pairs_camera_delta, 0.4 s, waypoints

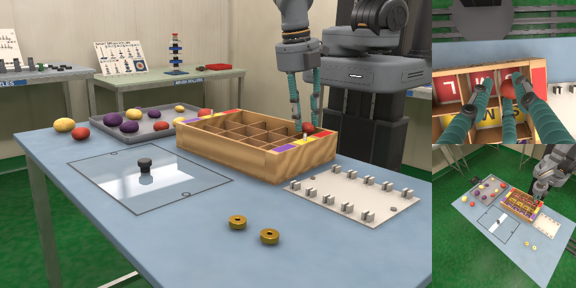R 219 -54 940, 17 92 35, 97 -8 -24, 36. Base. Camera 336, 0 -95 -32

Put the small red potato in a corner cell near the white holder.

position x=+0 y=+30 z=+10 grip=-36 | base forward=+0 left=+0 turn_left=+0.0
